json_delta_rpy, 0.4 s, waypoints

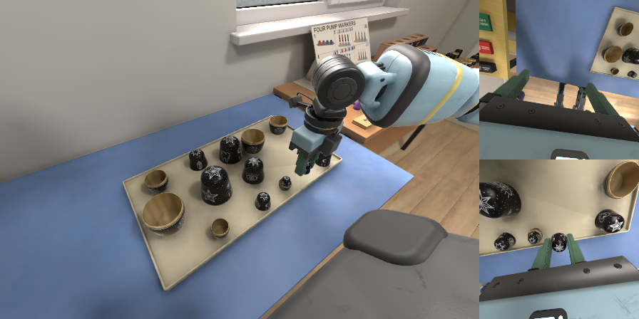R 427 -354 58, 0 0 -100, 8 -100 0, 30. L 444 221 325, 0 0 -100, 0 -100 0, 110. Base. Head -34 45. Camera 255 -45 397, 59 -39 -71, -56 -83 0

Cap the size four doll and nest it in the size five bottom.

{"right": {"position": {"x": 4.2, "y": 45.0, "z": 11.1}, "rotation": {"roll": 0.0, "pitch": 0.2, "yaw": 0.0}, "grip": 0.17}, "left": {"position": {"x": 0.2, "y": 0.1, "z": -0.1}}}
